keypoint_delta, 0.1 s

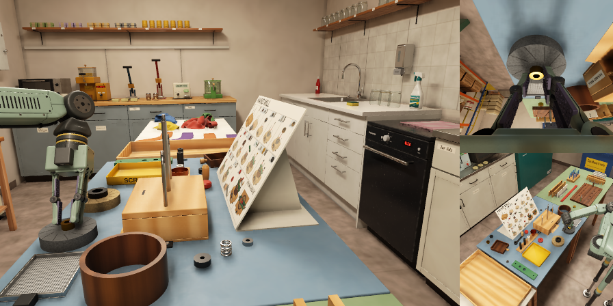R -346 284 606, 7 85 -51, 99 0 13, 26. Base. Camera 337, 0 25 97, 100 1 0

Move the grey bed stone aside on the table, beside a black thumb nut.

R504473498527500502476500496
